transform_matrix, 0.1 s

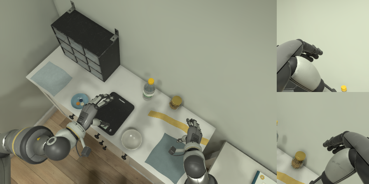R 456 -487 1102, 39 9 -92, 76 -59 27, 81, tips 13 -10 103, 18 89 104, 3 90 105, -11 90 102, -24 88 86. L 528 -190 1273, 23 -72 -66, -80 25 -55, 81, tips 13 10 103, 18 -89 104, 3 -90 105, -11 -90 102, -24 -88 86. Camera 284 -221 1991, 39 -11 -92, -16 -99 5
right matrix: 0.518 0.760 0.392 0.456 0.802 -0.591 0.087 -0.487 0.298 0.269 -0.916 1.102; gripper: 0.081; thumb: 0.013 -0.010 0.103; index: 0.018 0.089 0.104; middle: 0.003 0.090 0.105; ring: -0.011 0.090 0.102; little: -0.024 0.088 0.086
left matrix: -0.560 -0.795 0.232 0.528 -0.650 0.248 -0.718 -0.190 0.514 -0.553 -0.656 1.273; gripper: 0.081; thumb: 0.013 0.010 0.103; index: 0.018 -0.089 0.104; middle: 0.003 -0.090 0.105; ring: -0.011 -0.090 0.102; little: -0.024 -0.088 0.086

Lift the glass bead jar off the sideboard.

right matrix: 0.602 0.628 0.493 0.475 0.695 -0.716 0.065 -0.496 0.394 0.303 -0.867 1.080
left matrix: -0.692 -0.686 0.225 0.530 -0.657 0.468 -0.592 -0.199 0.301 -0.557 -0.774 1.244
